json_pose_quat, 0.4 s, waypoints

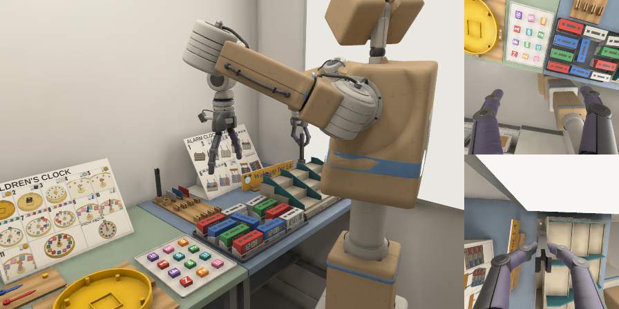R 415 -572 206, -6 -22 -97, -97 26 1, 9, tips 0 -12 145, 0 13 146. L 368 180 338, 0 0 -100, 0 -100 0, 126, tips 0 75 146, 0 -74 147. Base. Camera -137 957 636, 51 -81 -29, -85 -52 -3
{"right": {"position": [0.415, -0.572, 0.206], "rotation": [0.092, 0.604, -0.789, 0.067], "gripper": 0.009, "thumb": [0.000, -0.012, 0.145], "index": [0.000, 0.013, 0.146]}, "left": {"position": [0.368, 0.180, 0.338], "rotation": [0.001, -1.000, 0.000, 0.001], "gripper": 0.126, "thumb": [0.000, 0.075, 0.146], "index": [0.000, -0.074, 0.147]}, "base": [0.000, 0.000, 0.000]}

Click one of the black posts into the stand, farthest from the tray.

{"right": {"position": [0.415, -0.571, 0.194], "rotation": [0.091, 0.604, -0.789, 0.068], "gripper": 0.000, "thumb": [0.000, 0.015, 0.128], "index": [0.000, -0.029, 0.117]}, "left": {"position": [0.367, 0.180, 0.339], "rotation": [0.000, -1.000, 0.000, 0.001]}}
